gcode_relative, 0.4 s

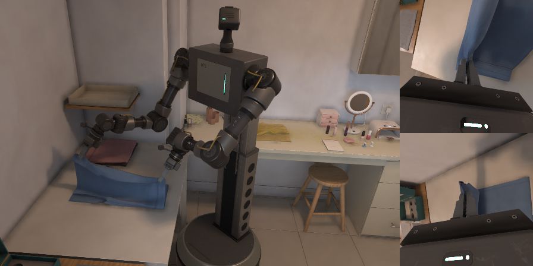R 662 -381 210, 61 -18 -77, -66 -66 -37, 4. L 429 -38 141, 64 -8 -76, -63 -61 -47, 5. Base. Camera 1200 1000 1062, -63 -63 -46, -72 69 3

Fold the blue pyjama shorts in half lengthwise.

T1 G91 G1 X8.4 Y8.2 Z9.0 A0.0 B0.0 C0.0 S0.0
T2 G91 G1 X3.1 Y2.6 Z1.8 A0.0 B0.0 C0.0 S4.1
